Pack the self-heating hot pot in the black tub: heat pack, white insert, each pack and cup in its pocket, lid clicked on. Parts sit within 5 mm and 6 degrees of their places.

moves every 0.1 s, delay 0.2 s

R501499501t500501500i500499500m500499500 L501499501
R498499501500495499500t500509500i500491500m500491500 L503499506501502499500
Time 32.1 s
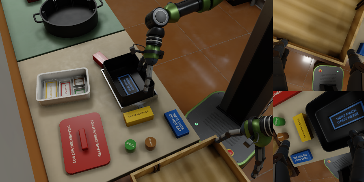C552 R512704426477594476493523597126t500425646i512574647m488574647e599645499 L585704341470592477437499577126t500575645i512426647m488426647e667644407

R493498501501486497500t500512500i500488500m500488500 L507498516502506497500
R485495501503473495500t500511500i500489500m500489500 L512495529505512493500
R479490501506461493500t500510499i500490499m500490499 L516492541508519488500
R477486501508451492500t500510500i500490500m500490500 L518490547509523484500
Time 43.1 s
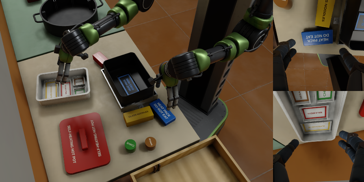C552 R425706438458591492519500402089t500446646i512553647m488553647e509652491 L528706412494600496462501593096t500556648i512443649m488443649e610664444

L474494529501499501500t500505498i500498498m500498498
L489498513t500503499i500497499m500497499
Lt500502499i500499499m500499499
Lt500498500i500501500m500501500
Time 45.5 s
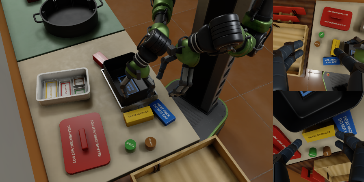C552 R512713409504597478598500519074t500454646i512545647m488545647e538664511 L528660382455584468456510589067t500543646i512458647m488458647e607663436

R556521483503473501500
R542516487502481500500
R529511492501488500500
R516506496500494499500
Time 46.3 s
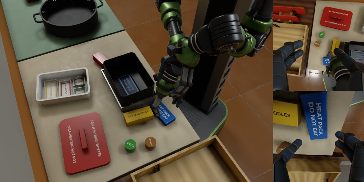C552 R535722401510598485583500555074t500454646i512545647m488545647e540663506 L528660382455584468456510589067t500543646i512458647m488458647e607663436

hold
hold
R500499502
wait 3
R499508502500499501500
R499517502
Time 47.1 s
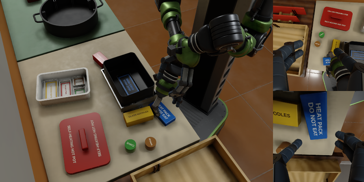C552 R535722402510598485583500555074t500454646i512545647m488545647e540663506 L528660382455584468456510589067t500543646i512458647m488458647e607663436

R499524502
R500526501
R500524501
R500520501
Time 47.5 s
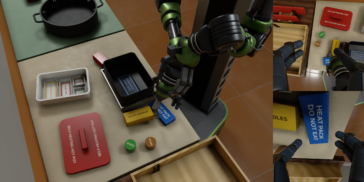C552 R535728402510598485583500556074t500454646i512545647m488545647e540663506 L528660382455584468456510589067t500543646i512458647m488458647e607663436

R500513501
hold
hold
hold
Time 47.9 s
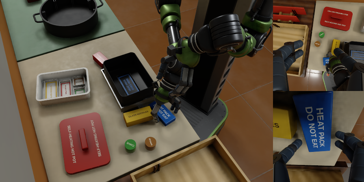C552 R535734402510598485583500556074t500454646i512545647m488545647e540662505 L528660382455584468456510589067t500543646i512458647m488458647e607663436

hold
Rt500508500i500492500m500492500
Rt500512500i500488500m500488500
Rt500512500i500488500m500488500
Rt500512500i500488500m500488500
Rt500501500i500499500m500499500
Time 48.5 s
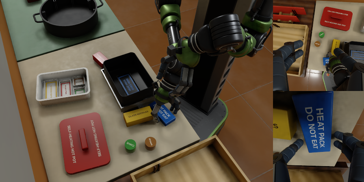C552 R535735402510598485583500556059t500462646i512537647m488537647e540662505 L528660382455584468456510589067t500543646i512458647m488458647e607663436

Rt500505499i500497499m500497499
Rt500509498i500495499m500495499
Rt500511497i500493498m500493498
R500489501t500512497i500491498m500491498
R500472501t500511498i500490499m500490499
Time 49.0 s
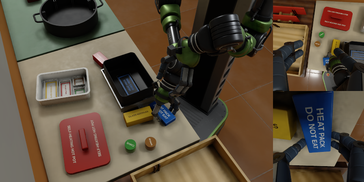C552 R535735402510598485583500556052t500465645i512534647m488534647e540662505 L528660382455584468456510589067t500543646i512458647m488458647e607663436

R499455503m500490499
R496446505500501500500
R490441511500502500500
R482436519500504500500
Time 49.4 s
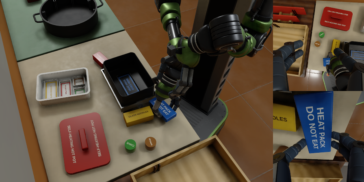C552 R535725402510598485583500556051t500466645i512534647m488534647e540663506 L528660382455584468456510589067t500543646i512458647m488458647e607663436

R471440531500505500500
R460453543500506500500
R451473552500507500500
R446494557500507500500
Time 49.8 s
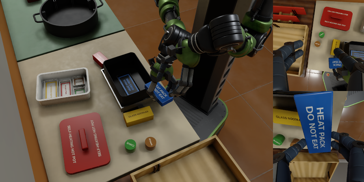C552 R528705409509598484585501552051t500466645i512534647m488534647e539664511 L528660382455584469456510589067t500543646i512458647m488458647e607663436

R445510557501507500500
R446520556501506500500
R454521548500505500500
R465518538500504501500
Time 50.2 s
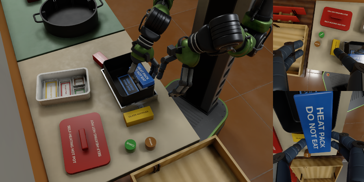C552 R510703428509598483589500545051t500466645i512534647m488534647e539665526 L528660382455584468456510589067t500543646i512458647m488458647e607663436

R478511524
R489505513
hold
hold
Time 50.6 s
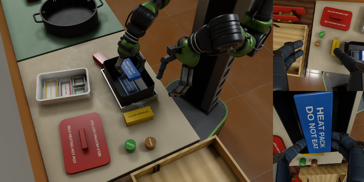C552 R499709440508598483591500541051t500466645i512534647m488534647e543664536 L528660382455584468456510589067t500543646i512458647m488458647e607663436

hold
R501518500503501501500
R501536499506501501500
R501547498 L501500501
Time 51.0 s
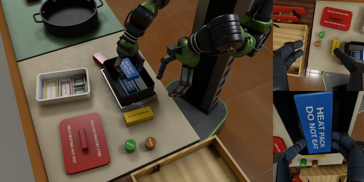C552 R498709441507598483591500541051t500466645i512534647m488534647e544664537 L528660382455584468456510589067t500543646i512458647m488458647e607663436

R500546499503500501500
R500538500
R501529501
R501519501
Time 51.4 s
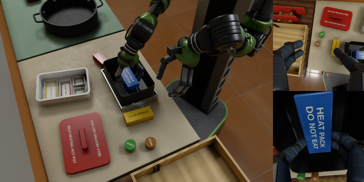C552 R498726440506599489591499541051t500466645i512534647m488534647e543664534 L528660382455584468456510589067t500543646i512458647m488458647e607663436

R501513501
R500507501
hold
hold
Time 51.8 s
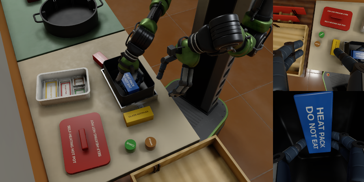C552 R498731440506599489591499541051t500466645i512534647m488534647e542665534 L528660382455584468456510589067t500543646i512458647m488458647e607663436

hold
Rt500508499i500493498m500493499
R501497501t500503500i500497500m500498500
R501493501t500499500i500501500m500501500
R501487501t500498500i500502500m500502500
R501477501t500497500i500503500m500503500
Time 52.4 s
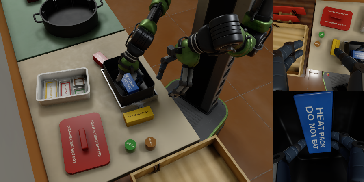C552 R498731440506599489591499541052t500465645i512534647m488534647e542665534 L528660382455584468456510589067t500543646i512458647m488458647e607663436

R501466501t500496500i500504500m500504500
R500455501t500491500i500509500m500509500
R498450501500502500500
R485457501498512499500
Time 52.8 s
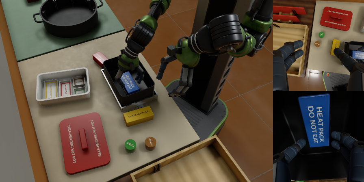C552 R498723440506599488591499541059t500462645i512538647m488538647e543664534 L528660382455584468456510589067t500543646i512458647m488458647e607663436

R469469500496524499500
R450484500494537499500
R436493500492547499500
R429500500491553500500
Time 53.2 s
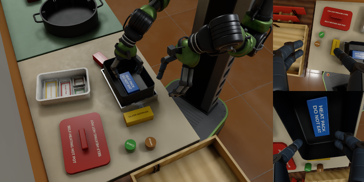C552 R492710440505599485597499525072t500455645i512544647m488544647e541665530 L528660382455584468456510589067t500543646i512458647m488458647e607663436

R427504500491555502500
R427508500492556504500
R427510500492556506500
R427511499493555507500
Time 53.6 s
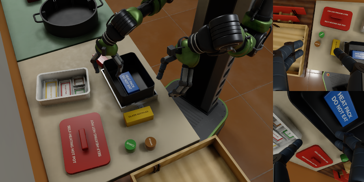C552 R471710440495597476596498473073t500455645i512544647m488544647e537665522 L528660382455584468456510589067t500543646i512458647m488458647e607663436

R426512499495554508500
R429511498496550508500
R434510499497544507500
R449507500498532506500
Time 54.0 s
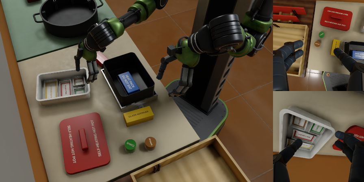C552 R442714441470593480554499416073t500455645i512544647m488544647e520660502 L528660382455584468456510589067t500543646i512458647m488458647e607663436

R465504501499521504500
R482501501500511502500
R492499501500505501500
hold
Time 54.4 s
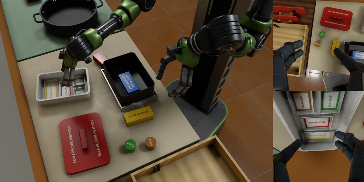C552 R426717441460591491522500402073t500455645i512544647m488544647e510654493 L527660382455584468456510589067t500543646i512458647m488458647e607663436

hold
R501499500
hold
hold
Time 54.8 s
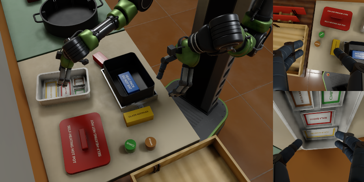C552 R424717441459591493517500402073t500455645i512544647m488544647e508652491 L528660382455584468456510589067t500543646i512458647m488458647e607663436

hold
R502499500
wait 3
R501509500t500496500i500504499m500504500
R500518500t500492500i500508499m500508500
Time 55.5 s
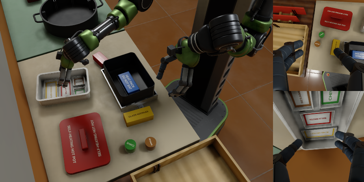C552 R424717441459591493518500402073t500455645i512544647m488544647e508652491 L528660382455584468456510589067t500543646i512458647m488458647e607663436

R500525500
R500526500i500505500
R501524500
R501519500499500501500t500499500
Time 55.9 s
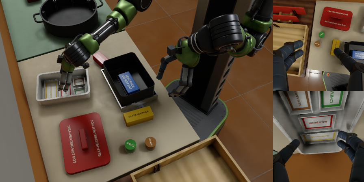C552 R424723441459591493518500402086t500448645i512551646m488551647e507651490 L528660382455584468456510589067t500543646i512458647m488458647e607663436

R501512501
hold
R501501501
hold
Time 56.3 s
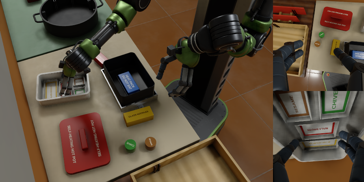C552 R424729440458590492518500402088t500447645i512552647m488552647e505650488 L528660382455584468456510589067t500543646i512458647m488458647e607663436

hold
Rt500501502i500502501m500503501
Rt500500502i500503501
Rt500499502m500503501
Rt500496501i500504500m500504500
Rt500495500i500504500m500504500
Rt500494500i500504500m500504500
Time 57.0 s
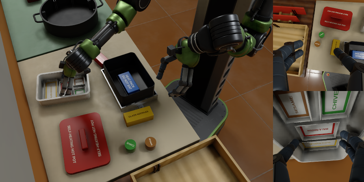C552 R424730440458590492518500402092t500446647i512555647m488555648e505650488 L528660382455584468456510589067t500543646i512458647m488458647e607663436

Rt500494500i500503500m500504500
Rt500495500i500503500m500504500
Rt500495500i500503500m500504500
Rt500494499i500504500m500504500
Rt500493499i500505500m500504500
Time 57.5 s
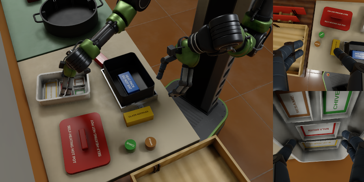C552 R424730440458590492518500402104t500439648i512559648m488561648e505650488 L528660382455584468456510589067t500543646i512458647m488458647e607663436

Rt500490498i500507499m500504500
Rt500488497i500509498m500506499
Rt500486495i500510497m500509497
Rt500486495m500510497
hold
R500500501
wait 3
R500491501
R501481501500498500500
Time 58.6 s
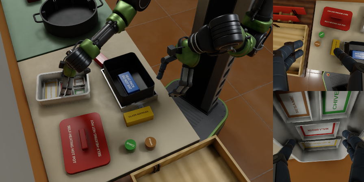C552 R424730440458590492518499402107t500438648i512560649m488563649e505650488 L528660382455584468456510589067t500543646i512458647m488458647e607663436

R506468502500492500500
R515459504500484500500
R527452505500474500500
R538449507500467500500
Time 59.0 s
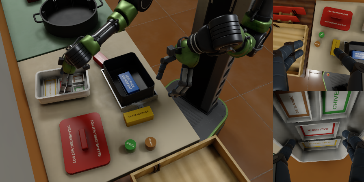C552 R425723440459591490523499403107t500438648i512560649m488563649e507652491 L527660382455584468456510589067t500543646i512458647m488458647e607663436

R546453508501462500500
R549460509501460501500
R551469509500459501500
R552475509500459501500
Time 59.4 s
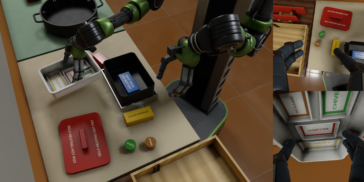C552 R440706442467591474562499422107t500438648i512560649m488563649e524662509 L528660382455584468456510589067t500543646i512458647m488458647e607663436

R553481508500459500500
R554485508500459500500
R556490508500459500500
R557494508500459500500
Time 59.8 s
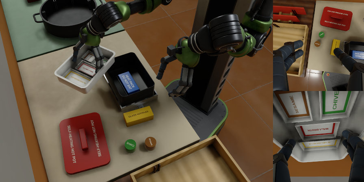C552 R458699444483591462591500460107t500438648i512560649m488563649e537665523 L528660382455584468456510589067t500543646i512458647m488458647e607663436

R559499508499459500500
R560503508499460500500
R559509508499463500500
R554513507500467500500
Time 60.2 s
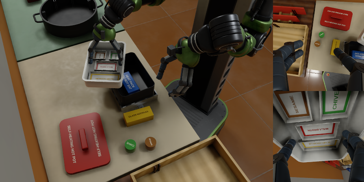C552 R478698445503591458600500507107t500438648i512560649m488563649e547664536 L528660382455584468456510589067t500543646i512458647m488458647e607663436

R542514506500475500500
R529512504500483500500
R515508503
hold
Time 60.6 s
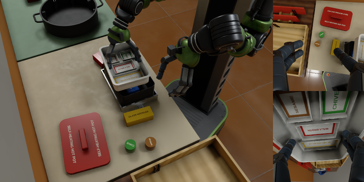C552 R493702447515591461593500536107t500438648i512560649m488563649e552663543 L528660382455584468456510589067t500543646i512458647m488458647e607663436

R503501501500499499500
hold
R501499501
hold
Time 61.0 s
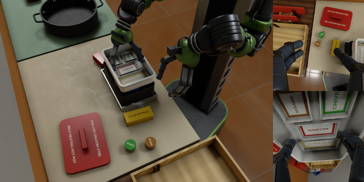C552 R495703447517591462591500541107t500438648i512560649m488563649e553662545 L528660382455584468456510589067t500543646i512458647m488458647e607663436

R500501500499500500500
R500505500
R500509500499500499500
R501512500
R501516500
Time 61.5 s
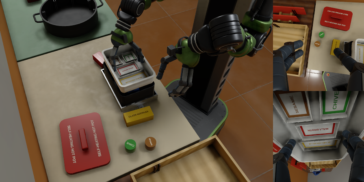C552 R495704447518591461591500541107t500438648i512560649m488563649e553662545 L528660382455584468456510589067t500543646i512458647m488458647e607663436

R501520501
R501523501
R500524501
R500522501
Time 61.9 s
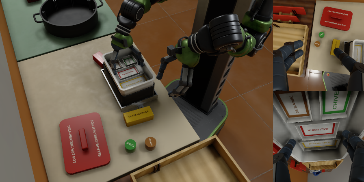C552 R495710447519590461591499541107t500438648i512560649m488563649e553662545 L528660382455584468456510589067t500543646i512458647m488458647e607663436

R500518501
R501512501
hold
hold
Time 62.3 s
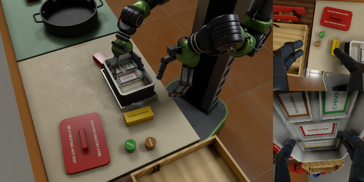C552 R495718447519590461591499541107t500438648i512560649m488563649e553662545 L528660382455584468456510589067t500543646i512458647m488458647e607663436

hold
hold
Rt500500497i500498498m500497498 L492508508504501497500
R500497500t500504497i500494498m500494498 L483520514508503495500
R500493500t500505497i500494498m500493498 L475539520513504491500
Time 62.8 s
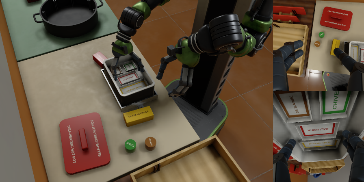C552 R496719447518590461591499541107t500438648i512560649m488563649e553662545 L528660382455584469456510589067t500543646i512458647m488458647e606663436

R500488500t500504499i500498499m500497499 L472556521516505488500
R501480501t500504500i500499500m500496500 L473568521518506486500
R500473501500500501500t500503500i500497500 L475573519519506486500
R496463502500502502500t500508501i500493501m500494501 L478575518519506486500
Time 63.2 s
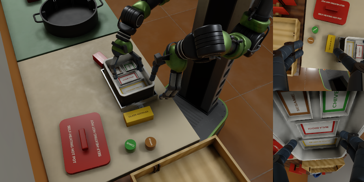C552 R495716447518590461591499541096t500443645i512554647m488557647e553662545 L520675389465592484461501592067t500543646i512458647m488458647e602662434

R491454502500505503500t500502500i500499500m500499500 L479576517518506486500
R483444503500510505500i500502500m500499500 L480574517517506486500
R476436504500513507500 L481569516515505488500
R470432505500515509500t500498500 L485555514511504491500
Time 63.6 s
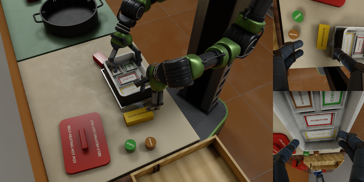C552 R494706447516591461592501539087t500448646i512550647m488553647e553662545 L513697394479598504466489594067t500543646i512458647m488458647e596659430

R466432506501517510500 L489539511507503494500
R463434507501518510500 L495521507
R460435507502519510500
R456438507502519510500 L501502501
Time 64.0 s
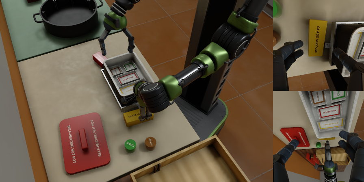C552 R484684449501592460597510524091t500446646i512553647m488553647e550663540 L507718399492598519469480593067t500543646i512458647m488458647e585654424

R453441507503519510500 L501500500500500500500
R450447507504518510500
R449455507504516509500
R455469507503513507500
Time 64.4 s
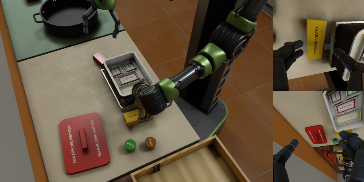C552 R469663451482591464598521502091t500445646i512553647m488553647e540665527 L507720400493598520470479593067t500543646i512458647m488458647e584653424

R466482506502510505500
R480492505
hold
hold
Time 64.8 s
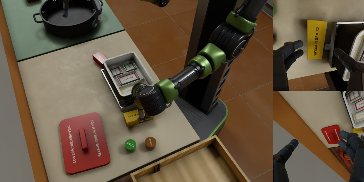C552 R453651454469591472595529487091t500445646i512553647m488553647e529664515 L507720400494598520470479593067t500543646i512458647m488458647e584653424

L501499501
hold
hold
hold
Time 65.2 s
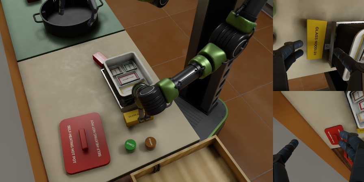C552 R450650455467590473594530485091t500445646i512553647m488553647e528663514 L507720400493598520470479593067t500543646i512458647m488458647e584654424

L500508500
L500517500
L501524500
L501526500500499500500
L501524500
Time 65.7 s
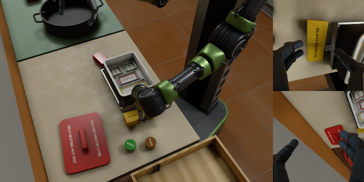C552 R450650455467590473594530485091t500445646i512553647m488553647e528663514 L506725400494598520470479593067t500543646i512458647m488458647e583653423

L500520500
L501512500
L501506501
hold
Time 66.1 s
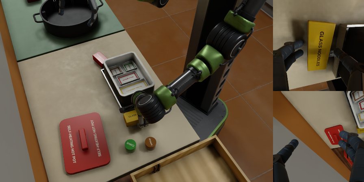C552 R450650455467590473594530485091t500445646i512553647m488553647e528663514 L506732400494598520469479593067t500543646i512458647m488458647e581651421

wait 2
Lt500496500i500504500m500504500
Lt500488500i500512500m500512500
Lt500488500i500512500m500512500
Lt500488500i500512500m500512500
